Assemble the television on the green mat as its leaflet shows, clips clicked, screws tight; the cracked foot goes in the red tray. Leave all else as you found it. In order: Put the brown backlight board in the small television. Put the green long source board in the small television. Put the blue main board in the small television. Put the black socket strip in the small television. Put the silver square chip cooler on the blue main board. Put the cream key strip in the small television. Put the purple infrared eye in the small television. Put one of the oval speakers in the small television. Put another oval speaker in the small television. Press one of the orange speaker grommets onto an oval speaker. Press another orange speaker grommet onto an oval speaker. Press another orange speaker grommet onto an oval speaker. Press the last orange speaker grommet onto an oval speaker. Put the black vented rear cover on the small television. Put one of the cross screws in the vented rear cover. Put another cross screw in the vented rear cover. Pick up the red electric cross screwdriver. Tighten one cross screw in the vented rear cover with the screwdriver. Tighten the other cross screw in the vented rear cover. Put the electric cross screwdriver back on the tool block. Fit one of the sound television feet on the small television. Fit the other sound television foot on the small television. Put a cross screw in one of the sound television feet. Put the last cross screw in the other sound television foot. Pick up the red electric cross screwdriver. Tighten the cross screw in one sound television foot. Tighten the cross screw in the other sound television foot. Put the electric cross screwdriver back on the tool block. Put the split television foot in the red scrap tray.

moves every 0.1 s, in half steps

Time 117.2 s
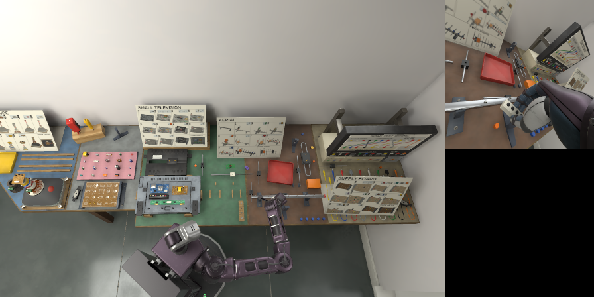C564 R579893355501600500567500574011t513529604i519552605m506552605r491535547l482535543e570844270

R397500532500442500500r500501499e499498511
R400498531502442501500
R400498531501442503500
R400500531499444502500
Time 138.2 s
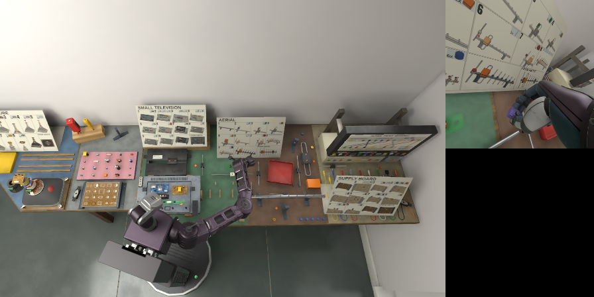C564 R544908417500600500572499569011t513528604i520550605m506552605r492533550l482533545e530853334

R474430455500482500500
R466450444499478502500t502517494r500501498l500501499
R459468436499476502500m499493497l500501499
R456484429499474502500t502518494m499492497
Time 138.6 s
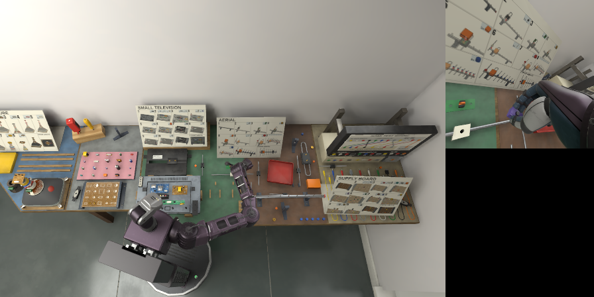C564 R537899406500600501562499579011t513527604i519550605m505551605r492534548l482534543e537848322

R453492426499472502500t502519493r500501499l500501499
R449498417497470501500e524478424
R443500410498466499500
R444500412500466500500t502517494r499501499
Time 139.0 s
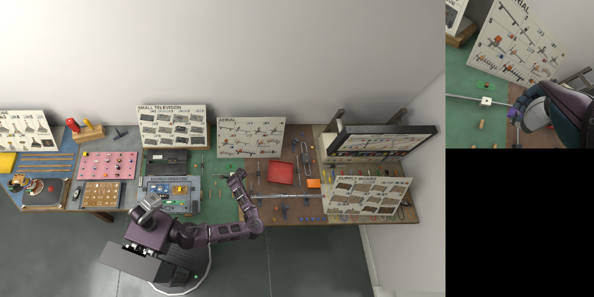C564 R529898392501600500547499588011t513528604i519551605m505551605r492535547l482535543e541844308

R451500425499470502500
R465500446499478502500
R477502466499486502500
R487502482
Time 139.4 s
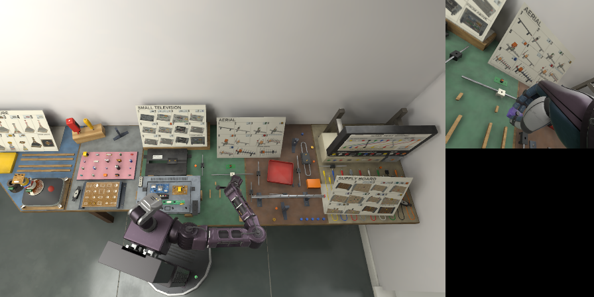C564 R522898381500600501532499595011t513527604i519551605m505551605r491536547l482535543e542842298

hold
Rt502516494i499491497m500493497
hold
hold
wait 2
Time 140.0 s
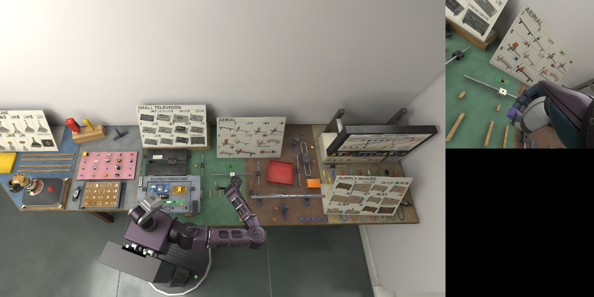C564 R521898380500600500532500595011t513527604i519551605m506551605r491536547l482535543e543842297

hold
hold
R499500502
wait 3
B498501502
B492506506
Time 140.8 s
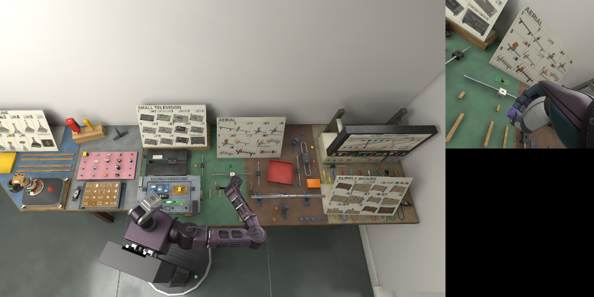C564 R521898380500600500532500595011t513527604i519551605m506551605r491536547l482535543e542842297

B483512512
B473519519
B465524526
B458528531
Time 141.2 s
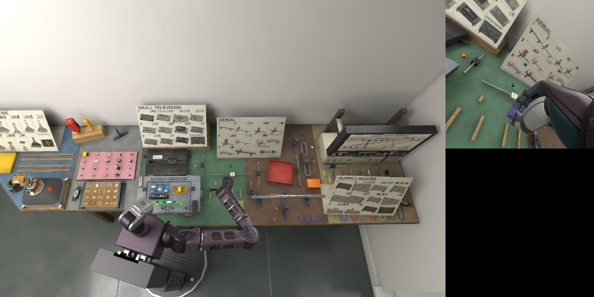C564 R509899379500600500528500596011t513527604i519551605m506551605r491536547l482535543e532842296

B451532535
B447535538
B443537541
B443537541
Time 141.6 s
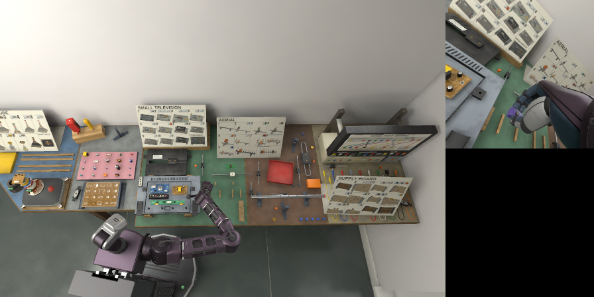C564 R476899370500600500516500599011t513527604i519551605m506551605r491536547l482535543e510842292

B443537541
B445536540
B449534537
B454531533
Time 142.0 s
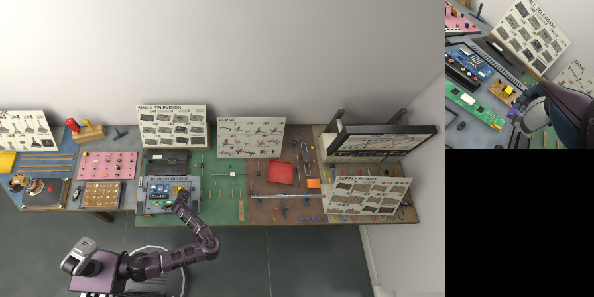C564 R445898358500600500504500600011t513527604i519551605m506551605r491536547l482535543e488842285

B460527529
B468522524
B476516518
B485510511
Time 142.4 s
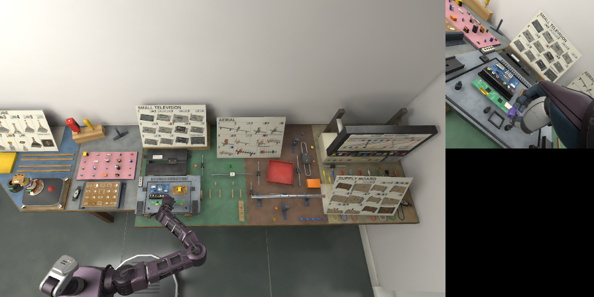C564 R426898349500600501497499600011t513527604i519551605m506551605r491536547l482535543e475842279

hold
hold
B500500500
R494500499501502503500
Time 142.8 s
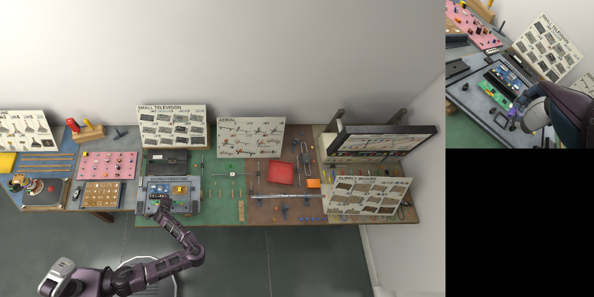C564 R425899348500600500496500600011t513527604i519551605m506551605r491536547l482535543e474842278

R488500494503504504500
R488508494504506505500
R489522494503508506500
R491534495
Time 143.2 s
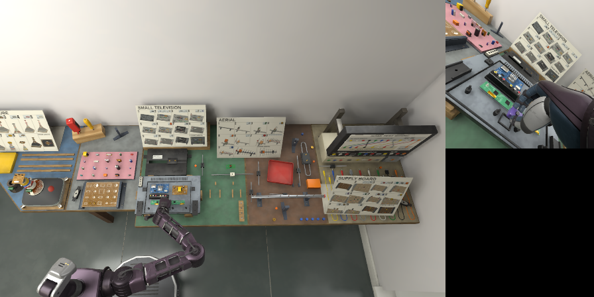C564 R423900347496600503500497600011t513527604i519551605m506551605r491536547l482535543e474843278

R495538497
R496532498
R498524499
hold
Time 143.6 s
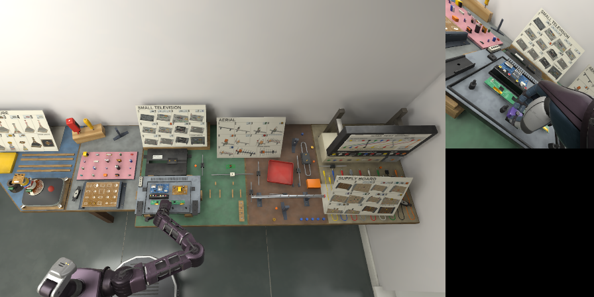C564 R422907347496600503501497600011t513527604i519551605m506551605r491536547l482535543e473846278

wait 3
R498500499
hold
hold
R502498501
R507498504501502498500
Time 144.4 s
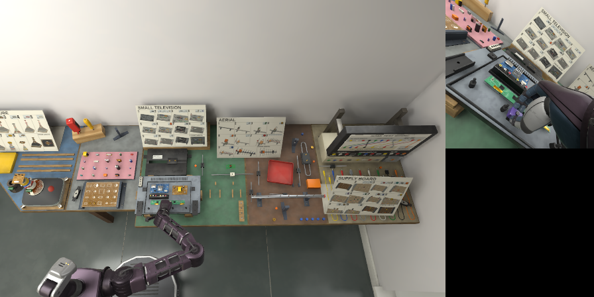C564 R423907347496600503501497600011t513527604i519551605m506551605r491536547l482535543e473846278

R511498506
R509498505
R505498503
hold
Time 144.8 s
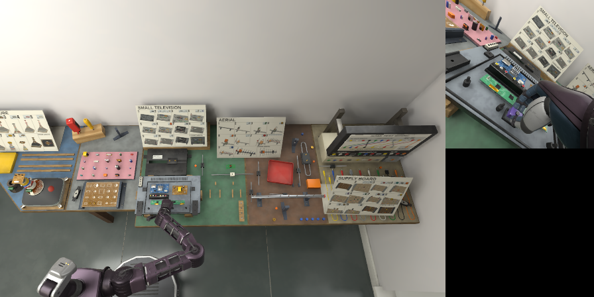C564 R425907348496600503502497600011t513527604i519551605m506551605r491536547l482535543e473845278

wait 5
R498500499
R498502499
R498504499
R498504499
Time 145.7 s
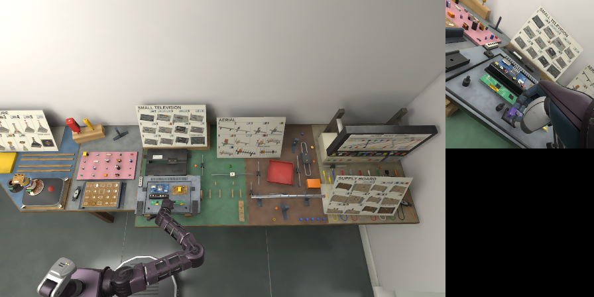C564 R425908348496600503501497600011t513527604i519551605m506551605r491536547l482535543e473846278

R498506499
R498506499
R498506499
R498506499
